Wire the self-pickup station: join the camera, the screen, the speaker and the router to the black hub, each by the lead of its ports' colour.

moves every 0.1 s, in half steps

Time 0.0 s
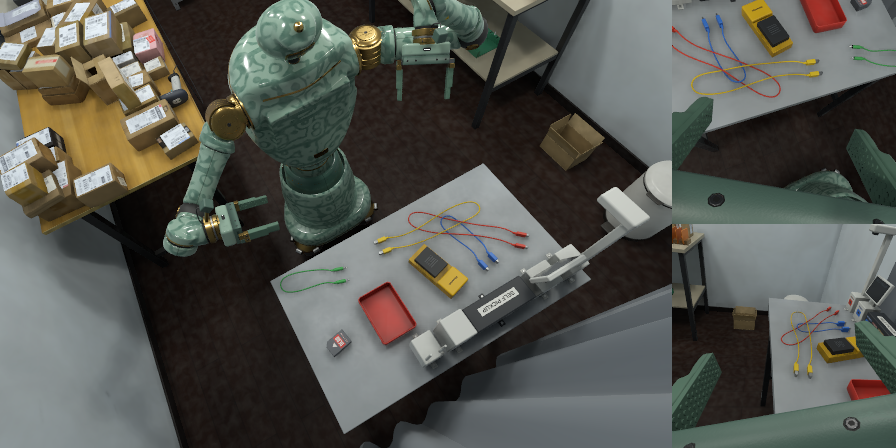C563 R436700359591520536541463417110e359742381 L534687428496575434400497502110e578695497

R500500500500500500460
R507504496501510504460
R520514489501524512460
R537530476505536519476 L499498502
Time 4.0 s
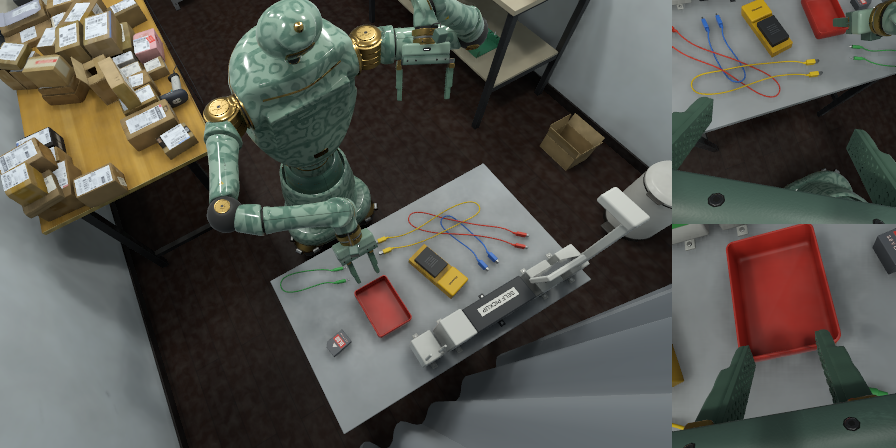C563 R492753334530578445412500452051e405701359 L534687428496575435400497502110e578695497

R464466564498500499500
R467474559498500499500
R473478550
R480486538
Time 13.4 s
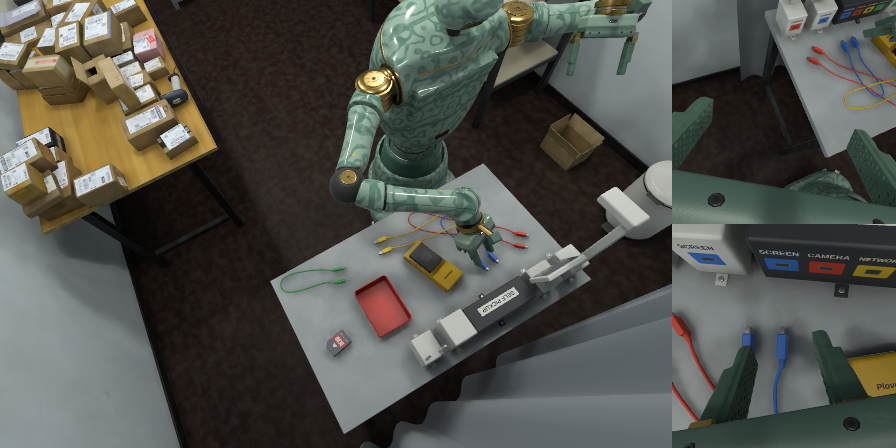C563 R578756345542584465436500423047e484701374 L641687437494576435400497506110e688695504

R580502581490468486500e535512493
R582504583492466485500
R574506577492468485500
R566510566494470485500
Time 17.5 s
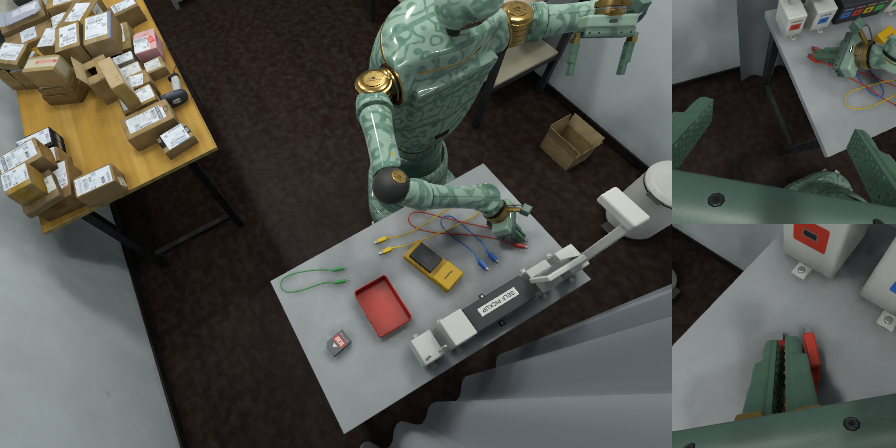C563 R611771363565570471474485405005e510700372 L641687437494575435400497506110e688695504

R500498500491500504495
R501492504481500507500
R506494517486500503500
R507502527
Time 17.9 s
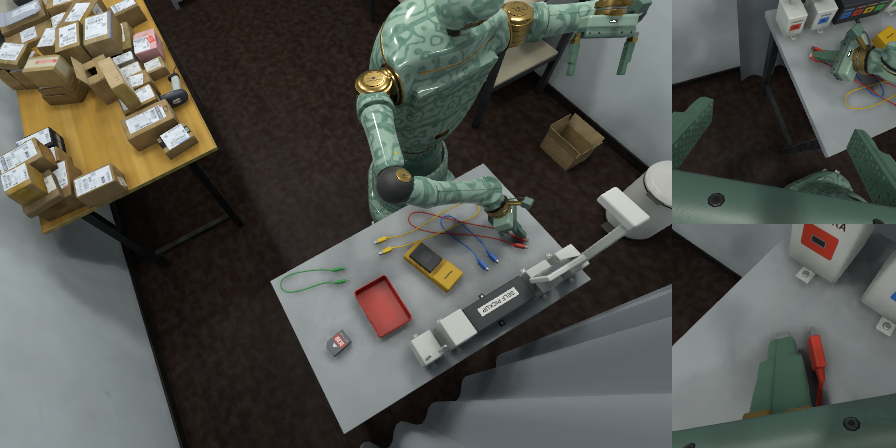C563 R612770365563569465474476406000e512700372 L641687437494575435400497506110e688695504

R503504520
hold
R500498502
hold
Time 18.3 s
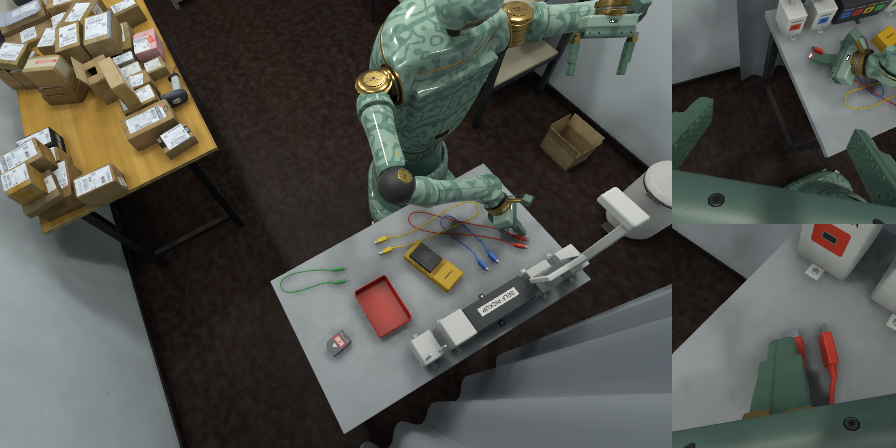C563 R612771367563569465474476406000e513701372 L641687437494575435400497506110e688695504

hold
hold
R499502502498500500518
R499504504
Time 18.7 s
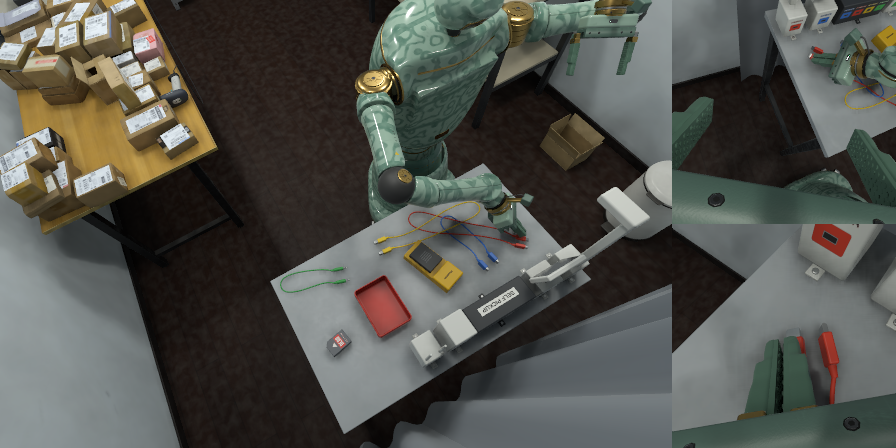C563 R612771367563569465474476406017e514701373 L641687437494575435400497506110e688695504

hold
hold
hold
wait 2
R499500494
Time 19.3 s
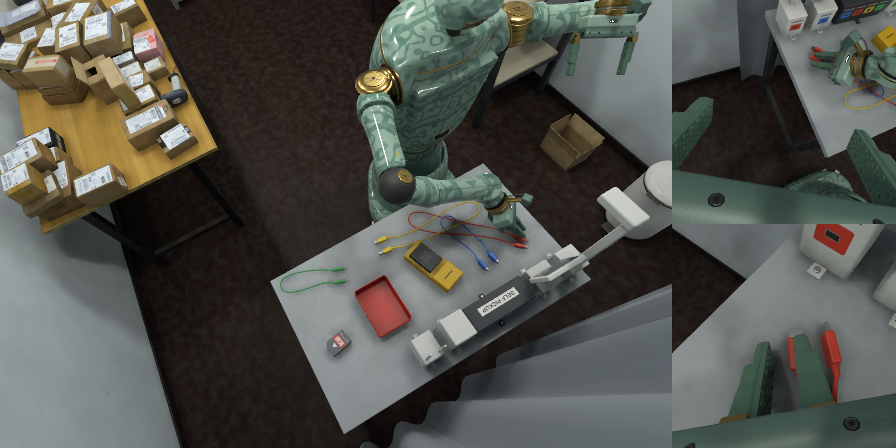C563 R612771367563569465474476406018e514701373 L641687437494575435400497506110e688695504

R497500486
R494500485
R495500487502500500500
R496502491514502497500e492494500
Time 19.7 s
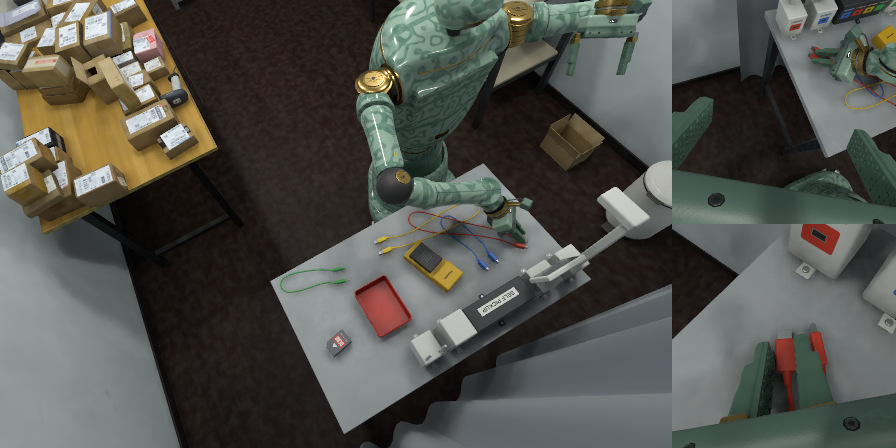C563 R611772364563570466474478406018e512701372 L641687437494575435400497506110e688695504

R499504496525500494500e485496499
R500502498531500492500
R498502499529500491500
R500498498517500494500
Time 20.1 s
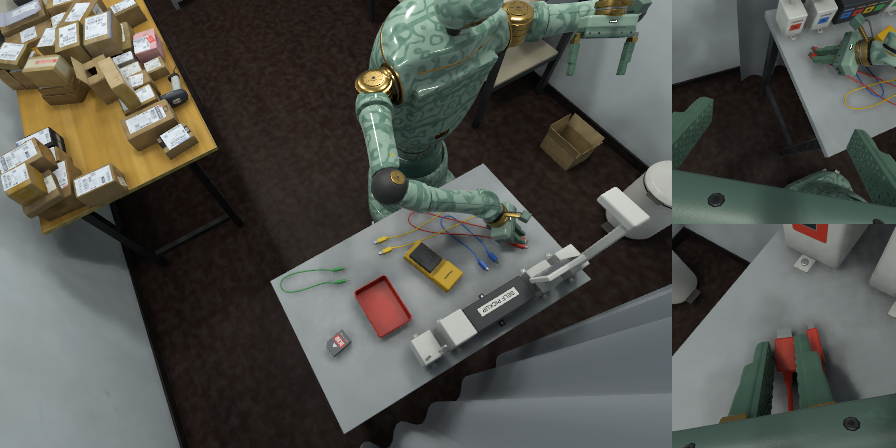C563 R611772363567571481473499404018e509701372 L641687437494576435400497506110e688695504

R500498502
hold
hold
hold
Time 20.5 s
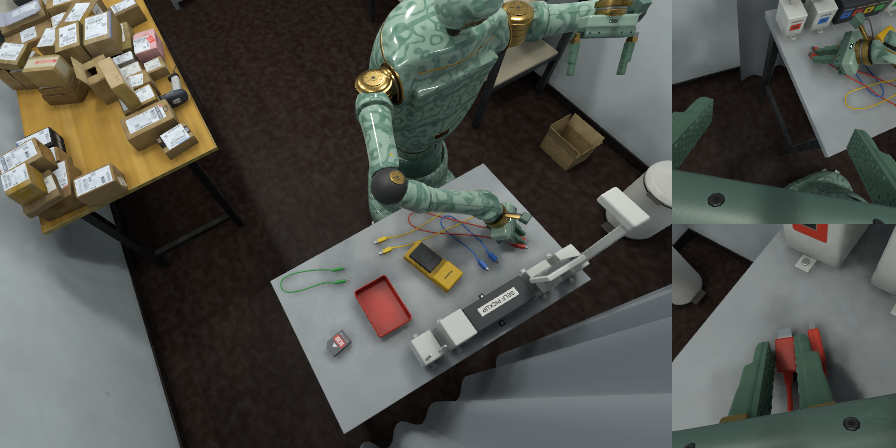C563 R611772363567571481473500404018e509701372 L641687437494575435400497506110e688695504

R498500500500500500497
hold
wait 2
R498500500
R498502500
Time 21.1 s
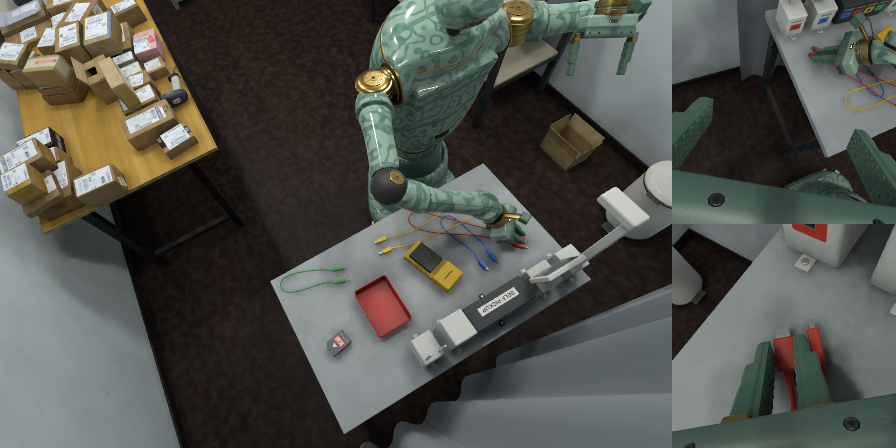C563 R611772363567571481473500404017e509701372 L641687437494575435400497506110e688695504

R498506500
R498512500
R498514500
hold
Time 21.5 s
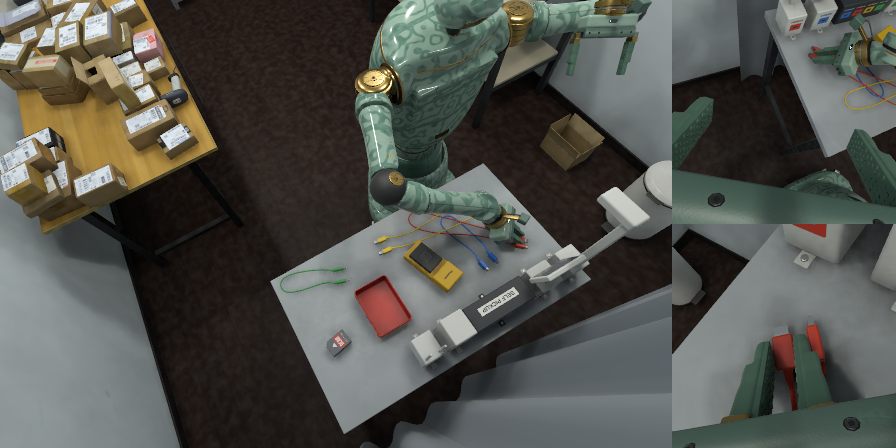C563 R611773363568571481473500404017e508702372 L641687437494575435400497506110e688695504

hold
R502480501500504502492
R508452500500512502492e508468500
R520432499500530498492e521466501
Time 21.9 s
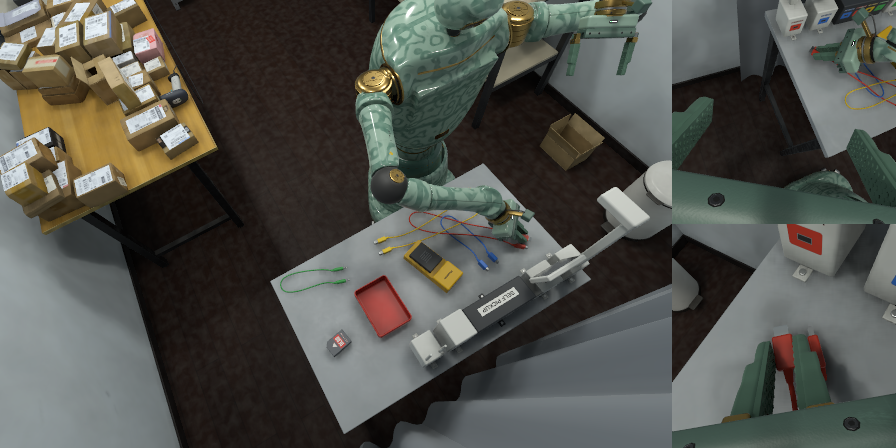C563 R612767363566572477466500406016e509699372 L641687437494575435400497506110e688695504

R531432499497548497500
R535452493498558499500
R536476489498560499500
R533500484498558499500e591498525
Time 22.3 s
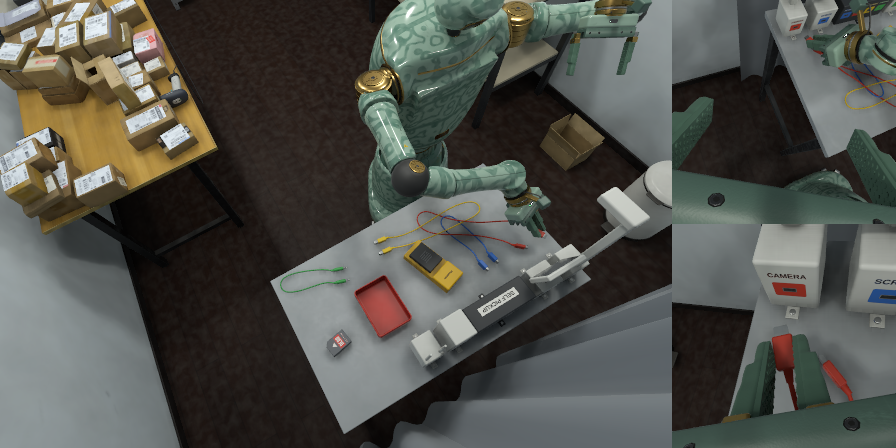C563 R620759361551570451430500428016e522696374 L641687437494576435400497506110e688695504

R530514480497554497500e592504531
R526520479498544499500e577506531
R520520479498532499500e560504527
R511510485498516500500e535500516
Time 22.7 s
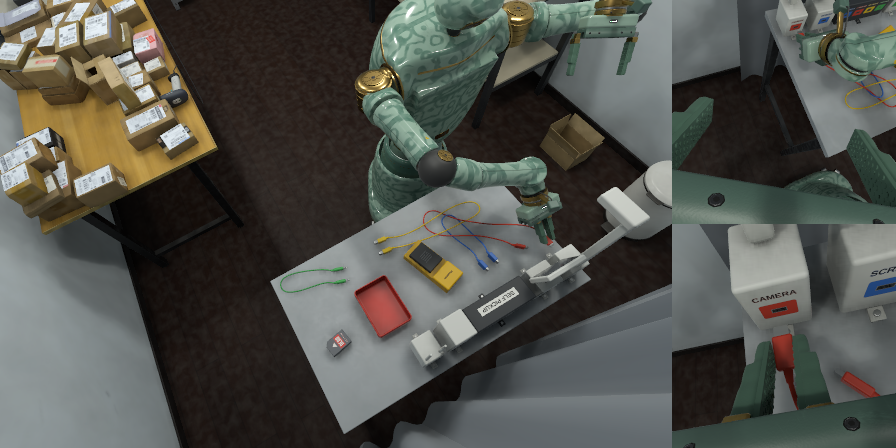C563 R625763357535569437412500452016e539696380 L642687437494576435400497506110e688695504

Re512498505
R498500500500500500500
hold
R500500500498500499500
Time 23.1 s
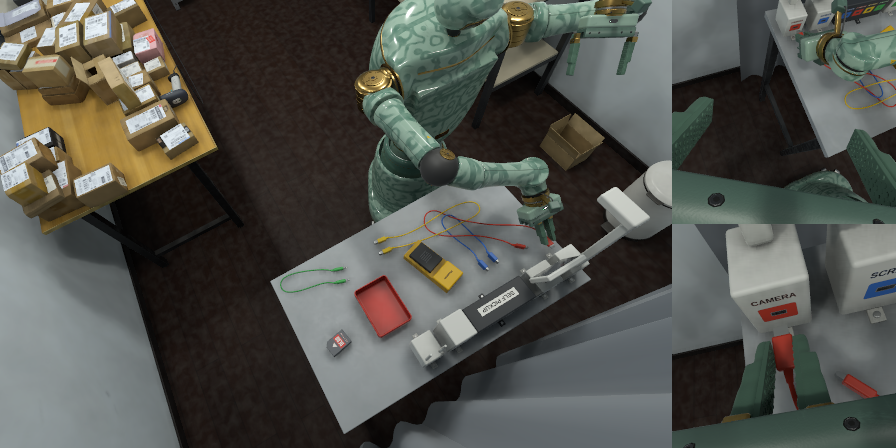C563 R625763356535569436412500452016e540696381 L641687437494575435400497506110e688695504

R501502496488500493500
R504504493478500487500e515496509
R506504490476500485500e529474520
R507502488481500488500e537464526
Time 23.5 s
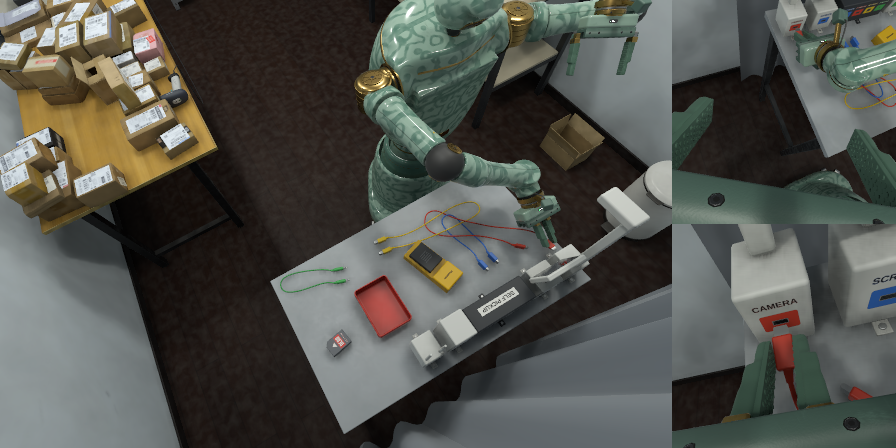C563 R626764354540557428412501452016e543694383 L641687437494576435400497506110e688695504

R507500488e525478519
R505498486
R500498492500500500500
hold
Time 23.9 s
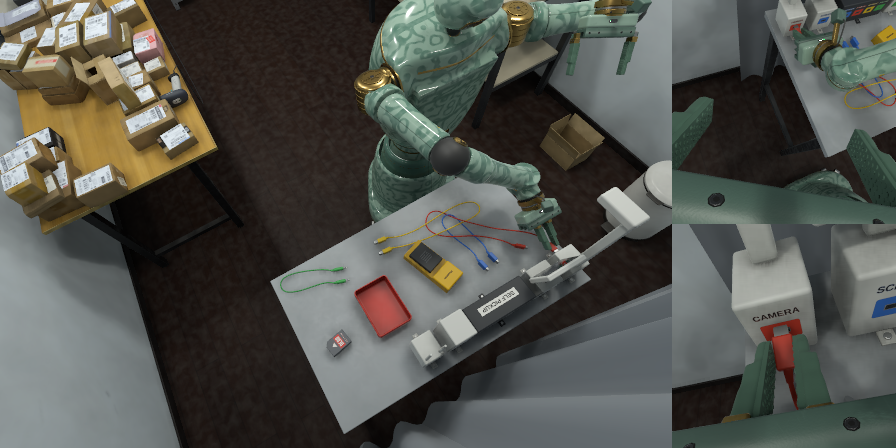C563 R627765352541554426412501452016e547692385 L641687437494575435400497506110e688695504

hold
R504498491498502500500
R508498484
R513498476
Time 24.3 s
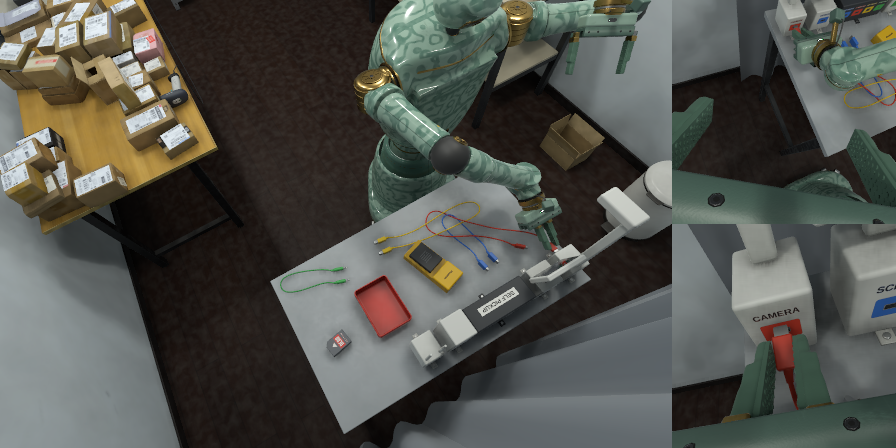C563 R627765352540554426412500453016e547692386 L641687438494575435400497506110e688695504

R515498470
R517498467
R515498470
R511496477
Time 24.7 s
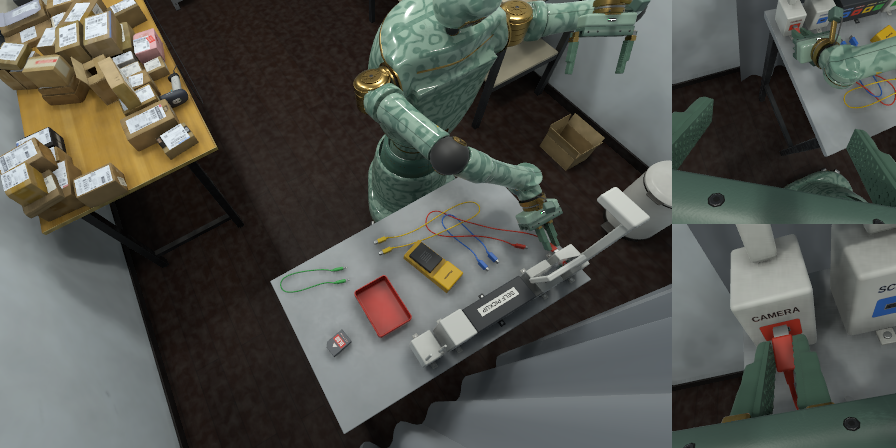C563 R627765352539556427412500453016e547693386 L641687438494575435400497506110e688695504

R507494486
R505494488
R507494488495500497500
hold
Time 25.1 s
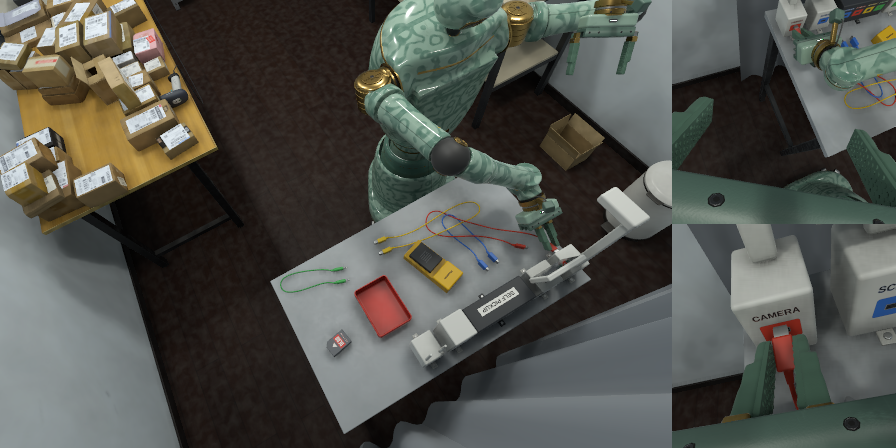C563 R627765352540554426412500453016e547693385 L641687437494575435400497506110e688695504

hold
R504498493490500492500e523482519
R501500496483498488500e547464540
R504498491e537476532
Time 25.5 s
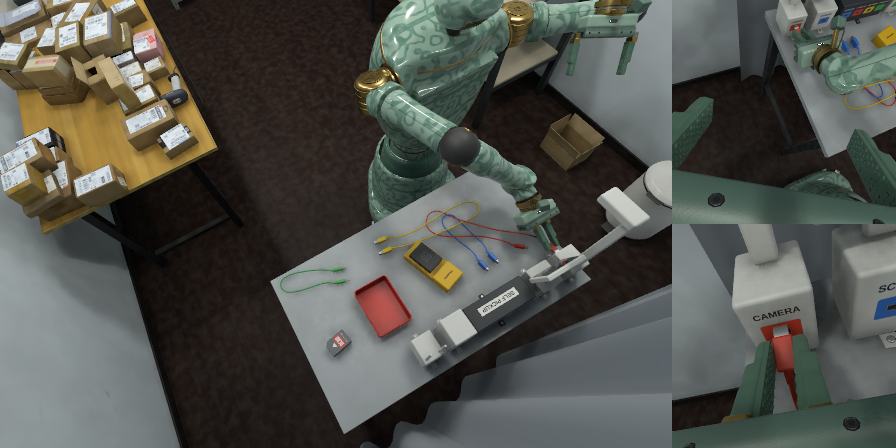C563 R627765352543546423412501452016e552689390 L641687437494575435400497506110e688695504

R508498484496500499500e513498511
R512496474498500499500e502510500
R515496468e500512498
R516496465
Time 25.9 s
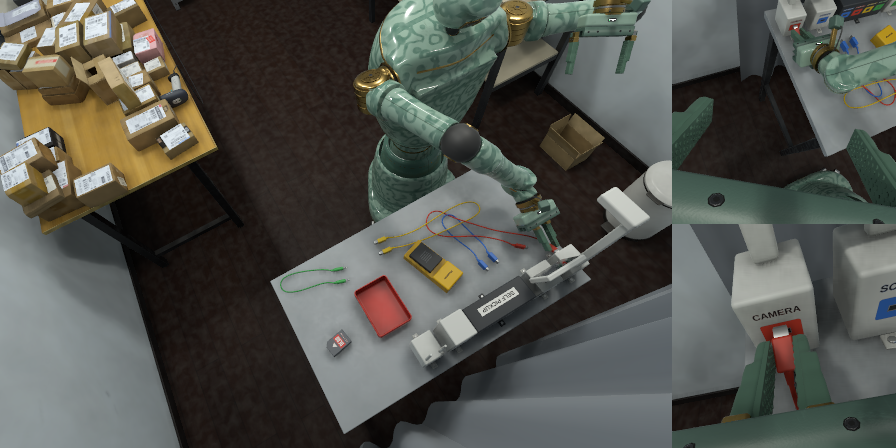C563 R627766352543548423412500452016e554688391 L641687438494575435400497506110e688695504

R513494470
R507492480
R503490489
R502490491
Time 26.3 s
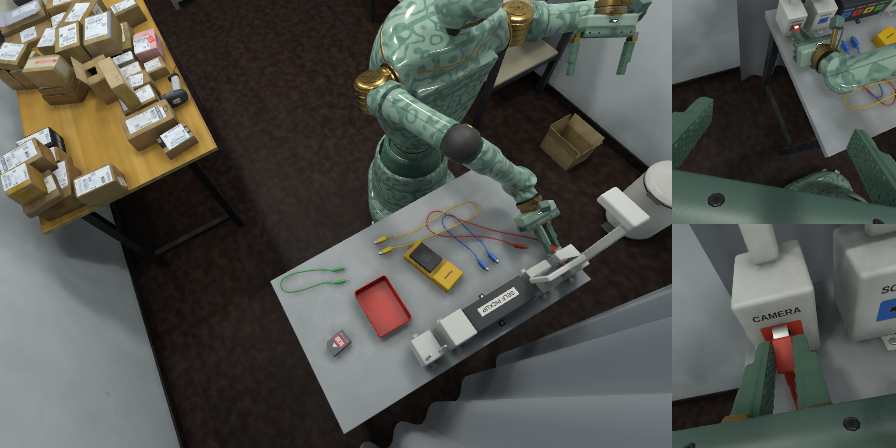C563 R627766351543547423412501452016e554688391 L641687437494575435400497506110e688695504

hold
hold
hold
R492500510502500501500
R482502529509500504500
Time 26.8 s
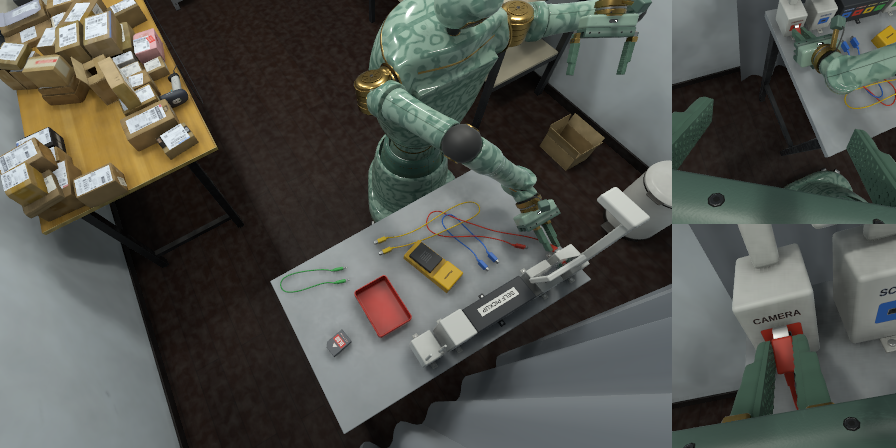C563 R627765352543547423412501452016e553687391 L641687437494575435400497506110e688695504

R482508537519502512500
R489508530527502516500e489478497
R493510522529500518500
R494512518526500514500
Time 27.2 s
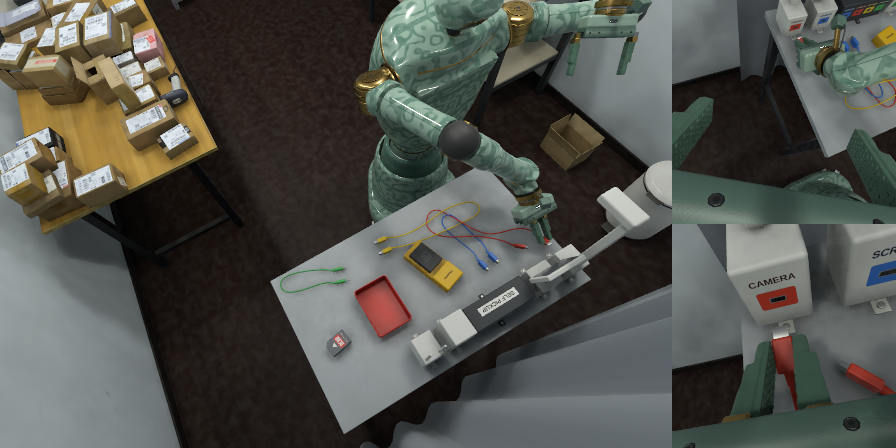C563 R624768359536564432412500452016e551683390 L641687437494575435400497506110e688695504

R497514511516500508500
R498518507
R499514502
hold
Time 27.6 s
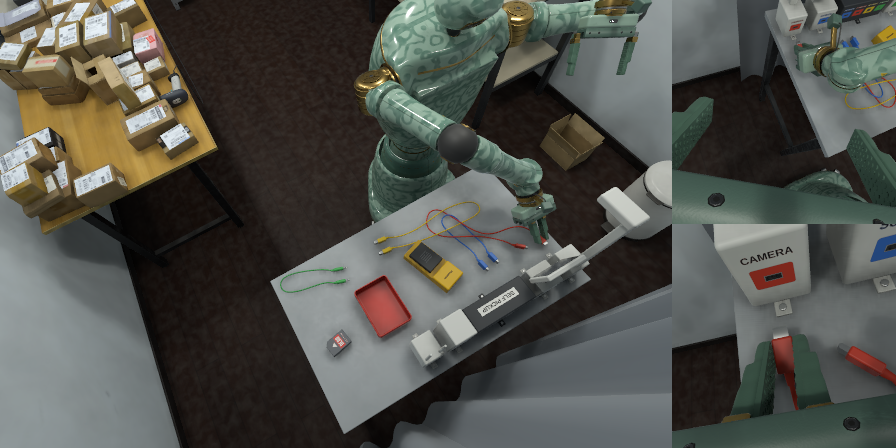C563 R623771360534570437412500452016e550685389 L641687437494575435400497506110e688695504

hold
hold
R500502502500500500509
R500506502
R500508500
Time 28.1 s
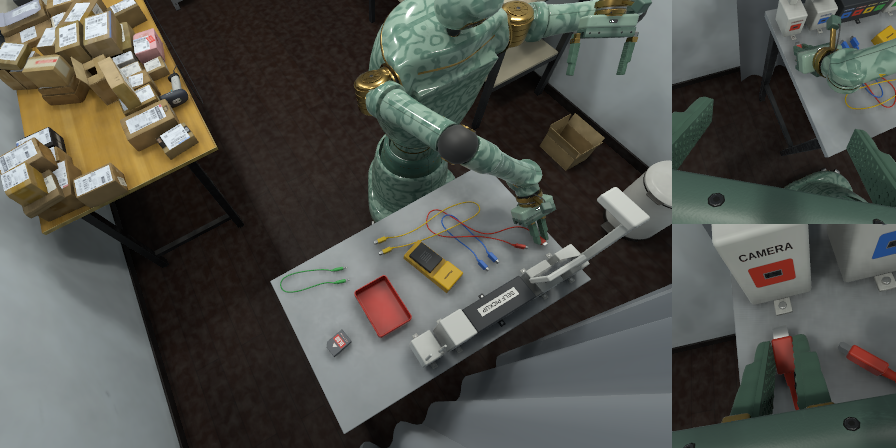C563 R624772360534570437412500453017e551686389 L641687437494575435400497506110e688695504

R498508500
R498506500
R500506500
R500506500
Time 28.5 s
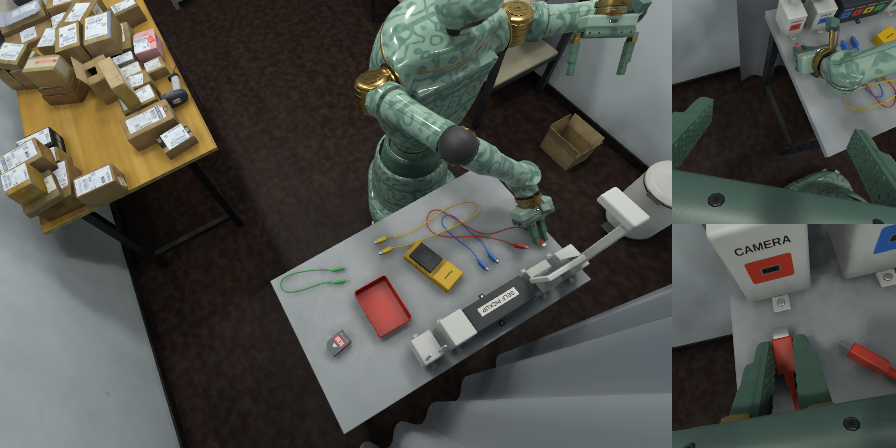C563 R623773360534570437412500452017e551687389 L641687437494575435400497506110e688695504

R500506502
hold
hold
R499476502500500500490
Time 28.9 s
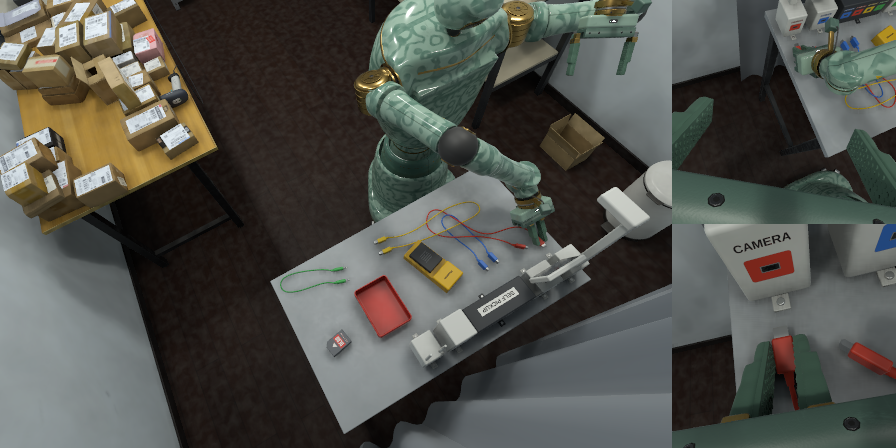C563 R624774360534570437412500453017e551687389 L641687437494575435400497506110e688695504

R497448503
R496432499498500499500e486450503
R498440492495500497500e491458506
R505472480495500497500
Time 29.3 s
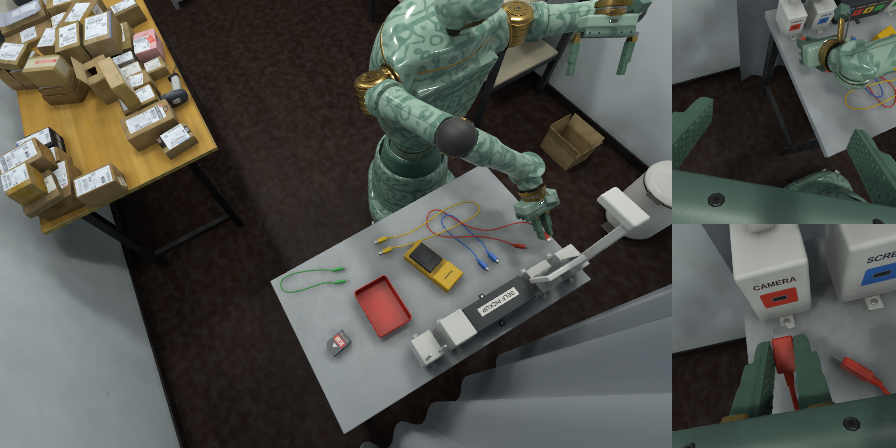C563 R623762360535568436412500452017e548678390 L641687437494575435400497506110e688695504

R510508475
R508514482
R503506495498500500492
R500498500498500500492
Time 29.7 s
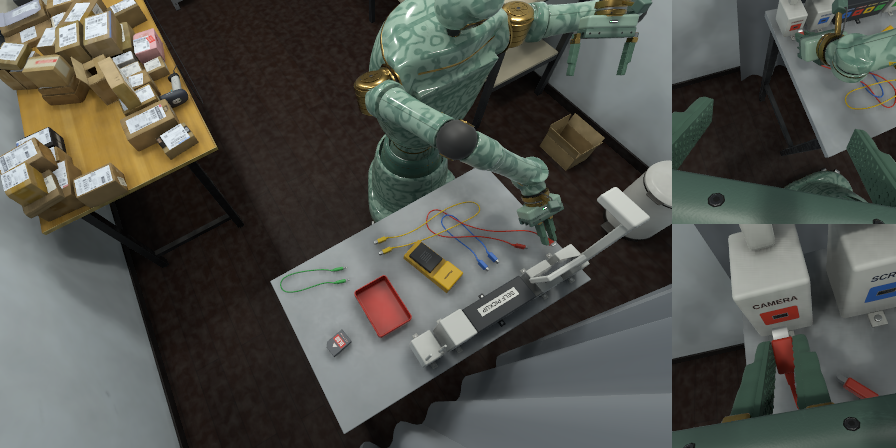C563 R625763356535567435412500452016e549681389 L641687437494576435400497506110e688695504

R498498500500500498492
hold
hold
R500498502
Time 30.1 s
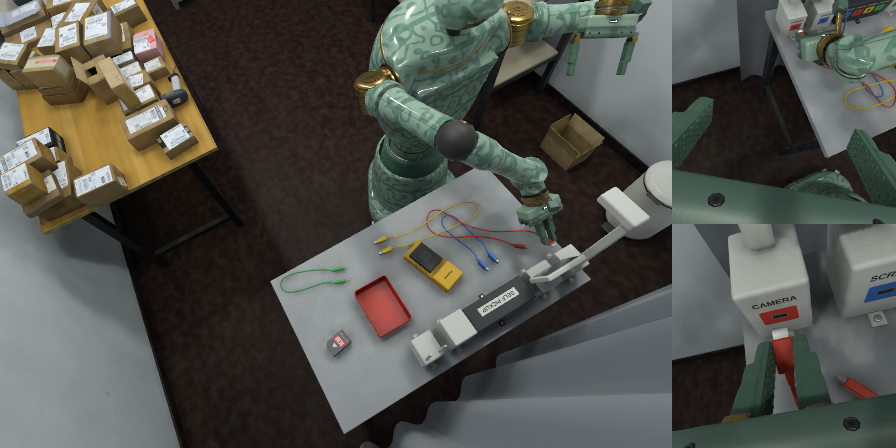C563 R625763356536567435412500452016e549681389 L641687437494575435400497506110e688695504

hold
hold
hold
R496514509500500502500
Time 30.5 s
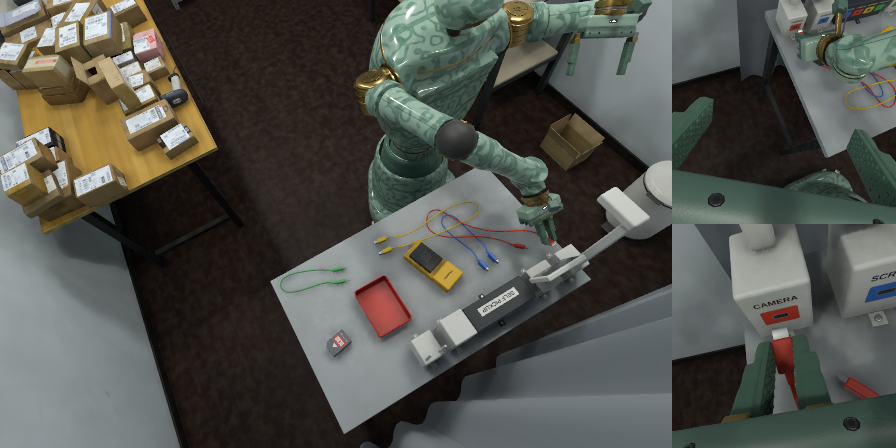C563 R625763356535567435412500452016e549681389 L641687437494575435400497506110e688695504

R494528518502500501500
R495530520502500501500
R496524515
R496514509
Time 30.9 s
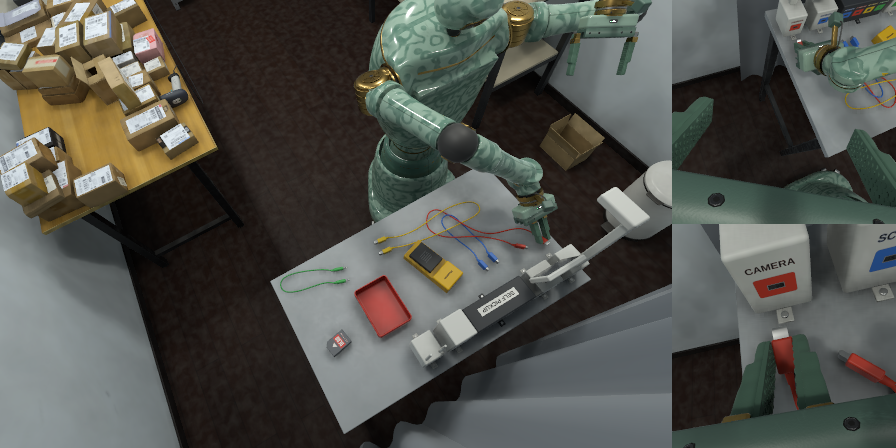C563 R624770360535568436412500452016e550684389 L641687437494575435400497506110e688695504

hold
hold
hold
R500504502500500500509
R500510502
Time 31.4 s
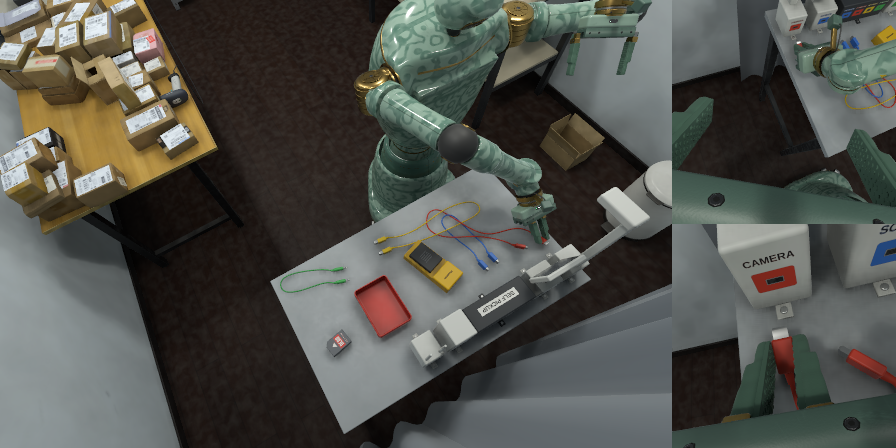C563 R624771360535568436412500452016e551685389 L641687437494575435400497506110e688695504

R500512500
R500510500
R499510502
R499512502502500500500
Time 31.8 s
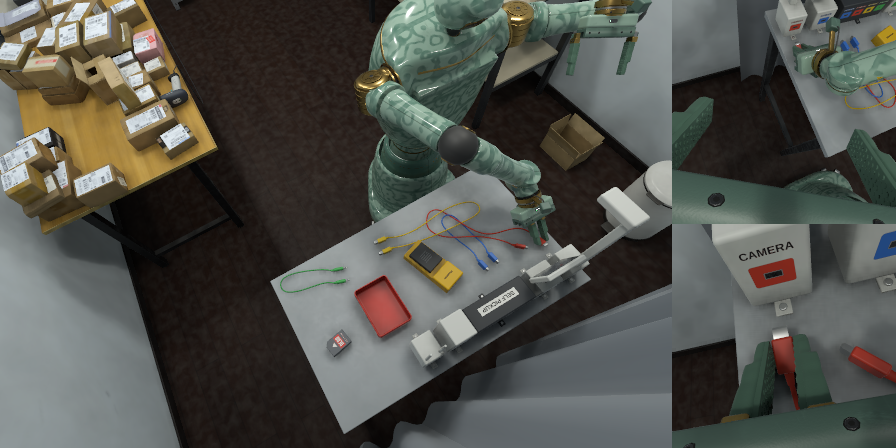C563 R624773360535568436412500452017e551687389 L641687437494575435400497506110e688695504

R499510502
R498506500
hold
hold
